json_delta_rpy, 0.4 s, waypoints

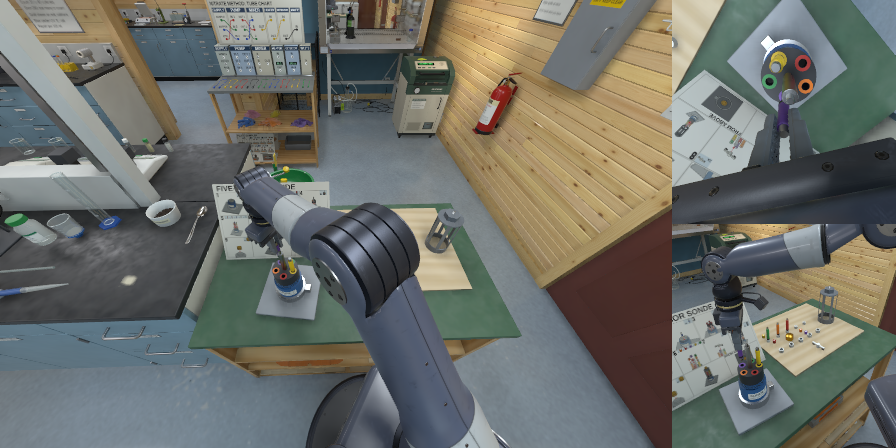R 235 553 240, 1 -1 -100, -100 -3 -1, 13. Base. Head 33 49. Camera 6 198 774, 56 36 -75, 54 -84 0

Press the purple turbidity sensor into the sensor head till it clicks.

{"arm": {"position": {"x": -2.6, "y": 1.2, "z": -12.9}, "rotation": {"roll": 0.2, "pitch": 0.1, "yaw": 0.1}, "grip": 0.00}, "head": {"pan": -0.1, "tilt": 0.0}}
